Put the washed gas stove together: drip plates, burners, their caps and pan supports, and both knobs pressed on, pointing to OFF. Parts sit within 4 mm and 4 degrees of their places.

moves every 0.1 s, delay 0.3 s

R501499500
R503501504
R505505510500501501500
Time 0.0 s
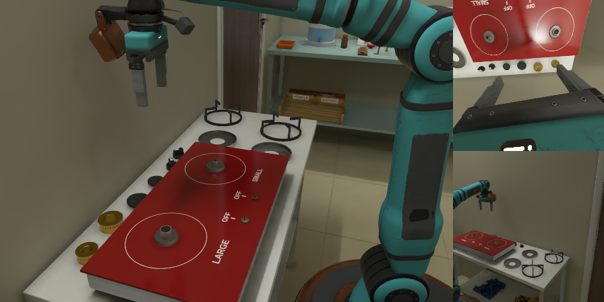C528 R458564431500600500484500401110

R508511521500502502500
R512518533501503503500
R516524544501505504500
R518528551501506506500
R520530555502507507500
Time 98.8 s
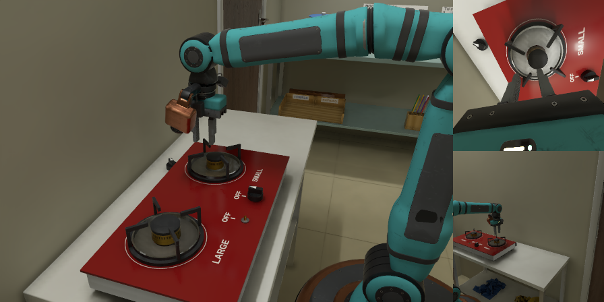C528 R480609469500600500595500468035

R470516535501475501500
R473520530501478501500
R477523526501480500500
R482526521500483500500
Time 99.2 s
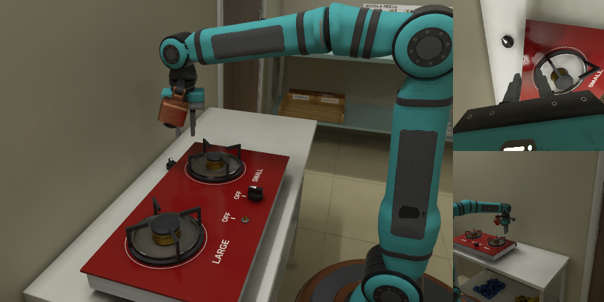C528 R466612484500600499600500505031

R485528517500484500500
R489531512500486500500
R492532508501487500500
R496529505501490500500
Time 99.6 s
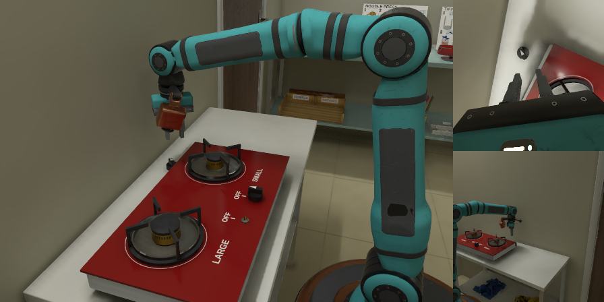C528 R458620494500600500595500530031

R498523502500492501500
R500515500
R500509499
hold
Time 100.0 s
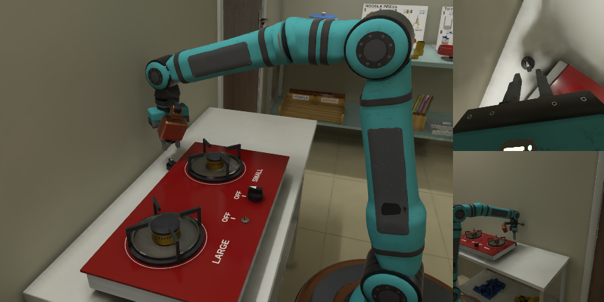C528 R454631497501600500590500544031

hold
hold
hold
hold
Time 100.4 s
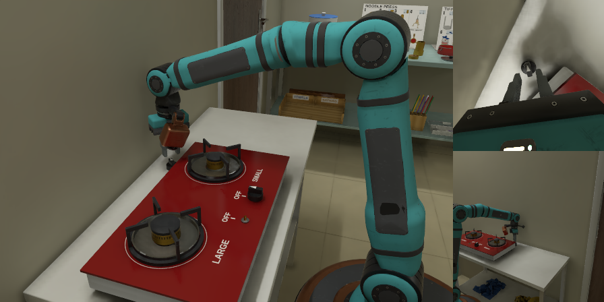C528 R454636498500600499588501548031

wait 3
R501506498501499500500
R501513498501498500500
R501518498
R500518499500498500500
R500514499
R500509499
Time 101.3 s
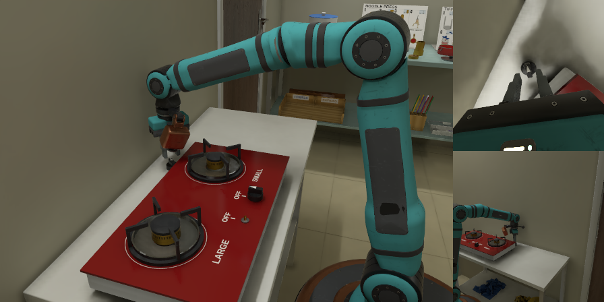C528 R454638497500600500587500549031

R501504499
hold
hold
R501499499500500500470
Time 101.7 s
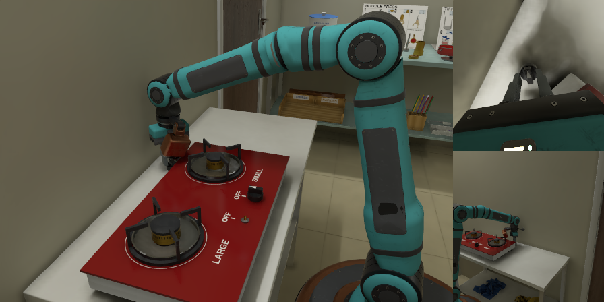C528 R454644497500600500587500550031

hold
hold
hold
hold
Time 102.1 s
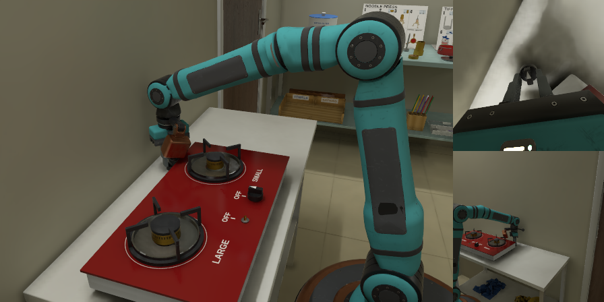C528 R454644497500600500586500550021

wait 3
R501490499
R501481499500499500500
R502467497500497500500
R504458494500495500500
R506454490500494500500
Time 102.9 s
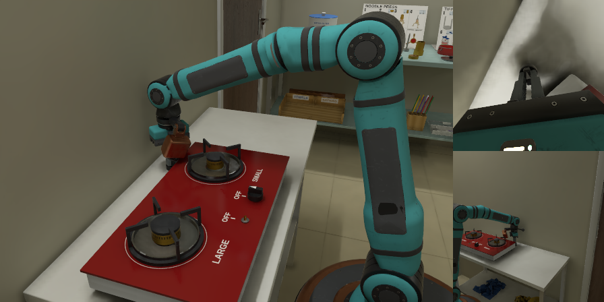C528 R454644497500600500586500550011

R508456487500494500500
R510461484500494500500
R512466481500494500500
R514469477500494500500
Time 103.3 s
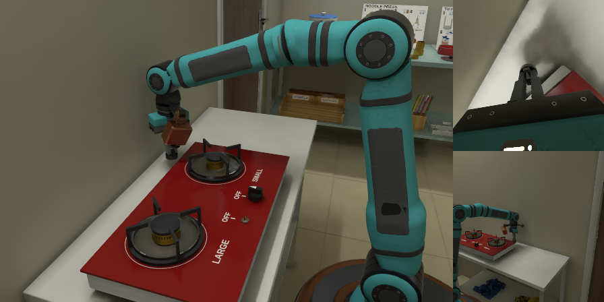C528 R455632496500600500584500554011

R516470473500493500500
R519473468500493500500
R521476464500492500500
R524479460500491500500
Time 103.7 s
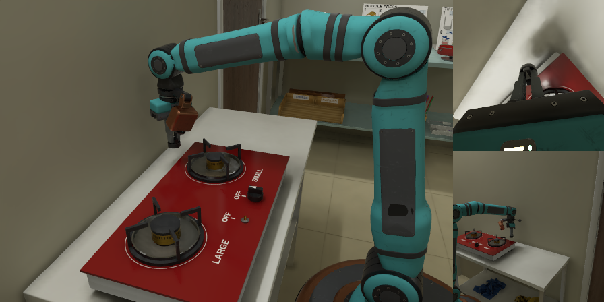C528 R458620490500600500580500560011

R526482457500490500500
R530485451500489500500
R533488446500488500500
R536492441500487500500
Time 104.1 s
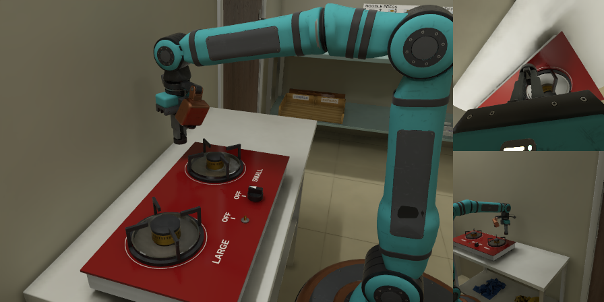C528 R465611479500600500574500567011

R536494439499487500500
R537497439499486499500
R537499439499487499500
R537501439499487499500
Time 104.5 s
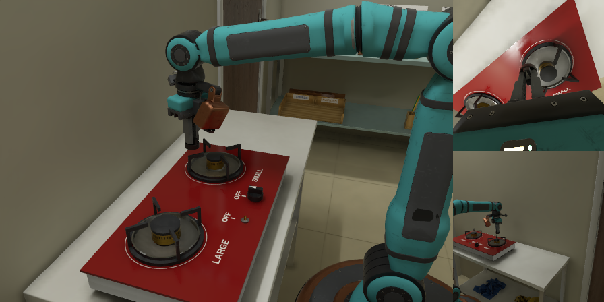C528 R475607461500600501564500577011

R537502439499487500500
R536504441499488500500
R535507443499489500500
R531510449499491500500
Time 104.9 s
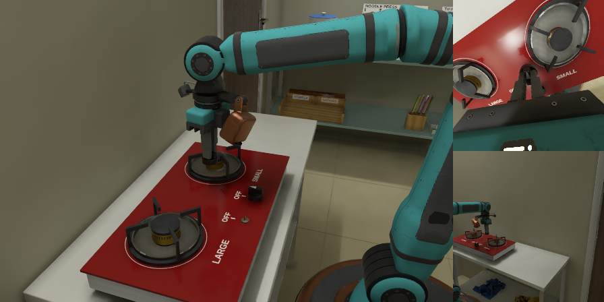C528 R488607441500600501552499586011

R528514455499492500500
R522519463499493500500
R518523470499494500500
R512523480
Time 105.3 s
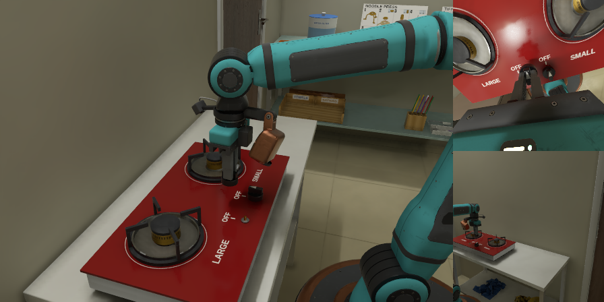C528 R499609422500600501540499592011

R507520488500497500500
R504514495
R502509498
R501504500
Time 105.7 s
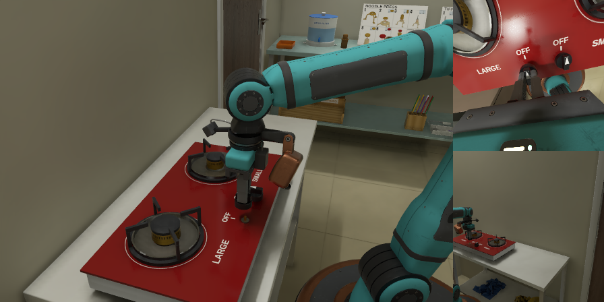C528 R506617411500600500533500594011

hold
hold
hold
hold
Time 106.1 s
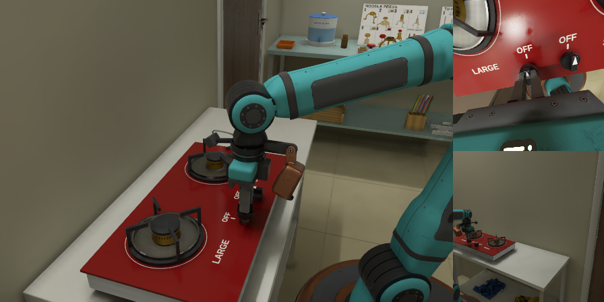C528 R507621409500600500532500595011

hold
R501499501
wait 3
R501503500
R501507500
R501509500
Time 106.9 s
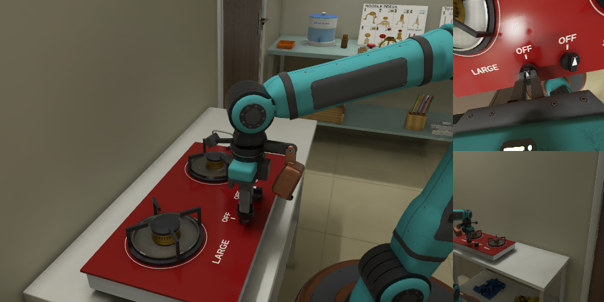C528 R507621410500600500532500595011

R501508500
R501506500
R501505500
hold
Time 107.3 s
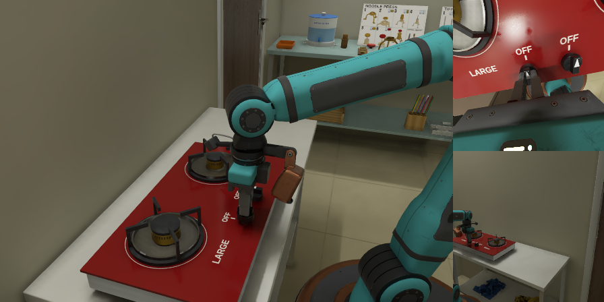C528 R507623410500600500532499595011

hold
R501505500
R501508500
R501512500
R501515500
R500517500
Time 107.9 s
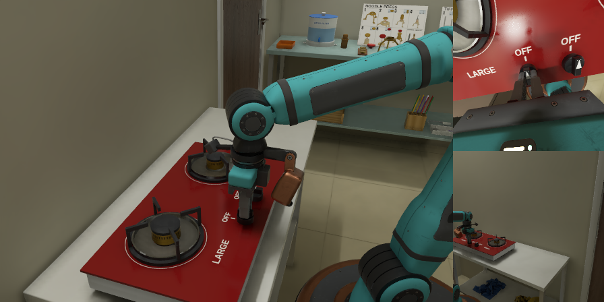C528 R507625410500600500532500595011

R500518499
hold
hold
hold
R501512499
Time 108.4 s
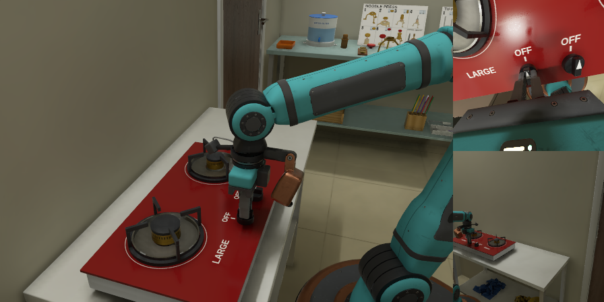C528 R507625410500600500532500595011

R501507499
R501502499
R501498499
R501497499
hold
hold
R501499500
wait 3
R501499500500500500514
hold
hold
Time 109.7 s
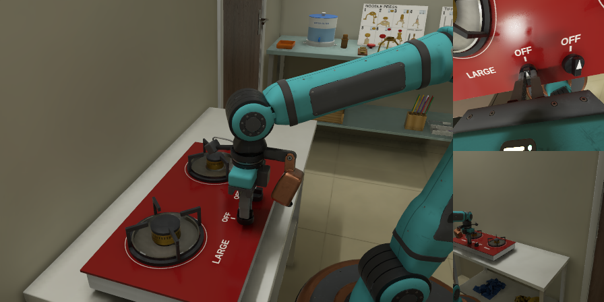C528 R507625410500600500532500595011

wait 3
R501491499
R501482499500500500514
R502471499
R504464500500500500535
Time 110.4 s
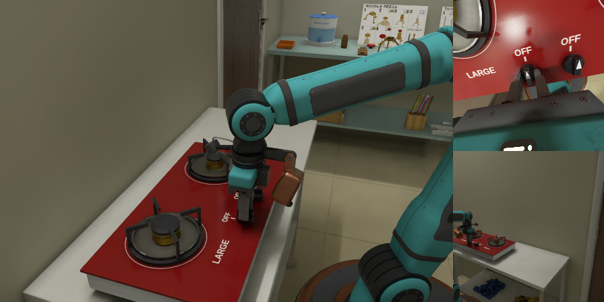C528 R507625410500600500532500595025

R509460501
R516459501500500500540
R524460501500500500534
R530462501500500500519
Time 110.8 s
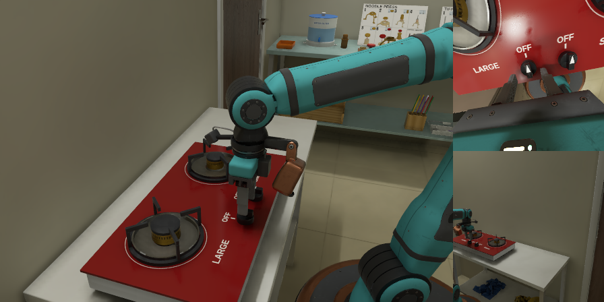C528 R507617410500600500532500595060

R532467502
R531474502
R525481501
R518487501
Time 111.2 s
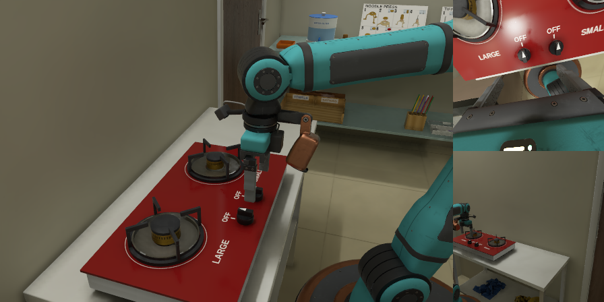C528 R514604410500600500532500595110

R512492500
R507496500
R504498500
hold
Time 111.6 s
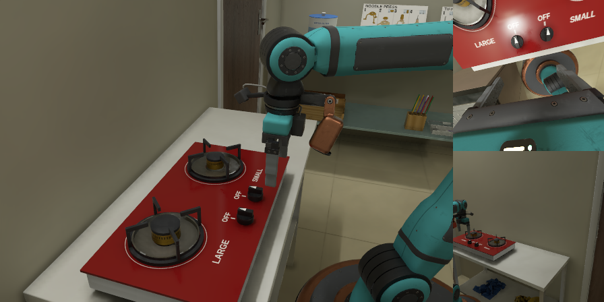C528 R522596411500600500532500595110

hold
hold
hold
hold
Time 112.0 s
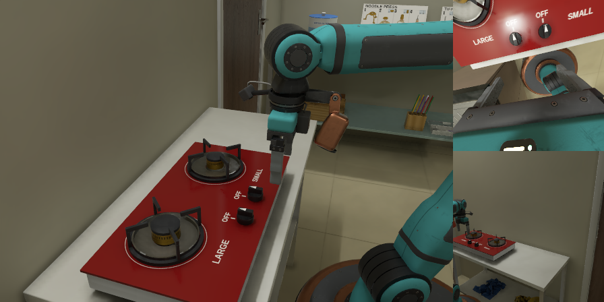C528 R524596411500600500532500595110

hold
hold
hold
hold
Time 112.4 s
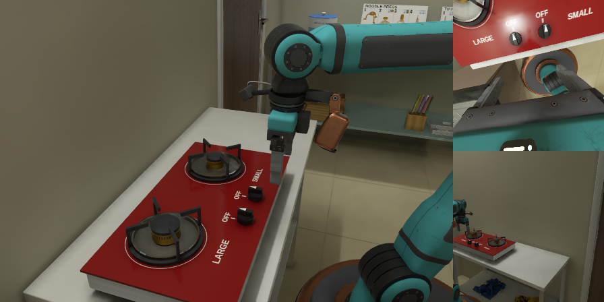C528 R524596411500600500532500595110

hold
hold
hold
hold
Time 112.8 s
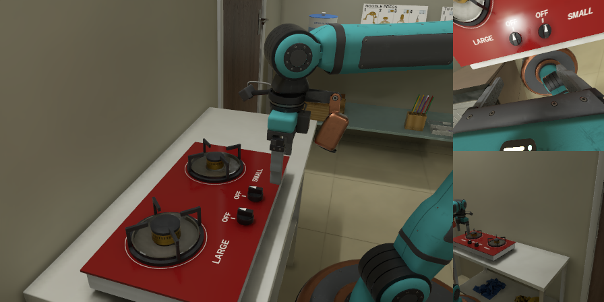C528 R524596411500600500532500595110

done
